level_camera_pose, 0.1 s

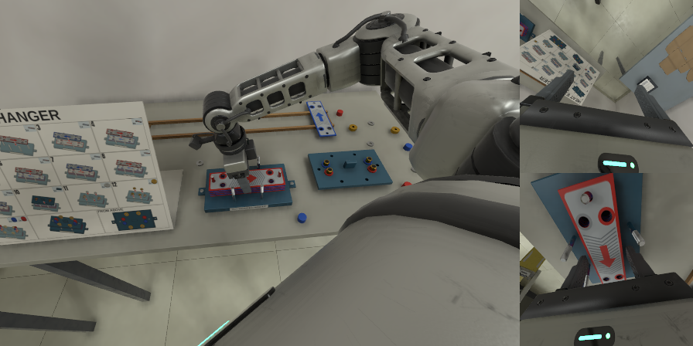R -38 452 340, 18 98 2, -10 0 99, 68. L -516 -25 8, 0 100 0, -81 0 -59, 110. Base. Head -36 52. Camera 1327, 0 79 61, 100 0 0
R491613335518598502490500599068 L371494252500600500419500441110 B500500500 E500500

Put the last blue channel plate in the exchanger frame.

R491612335
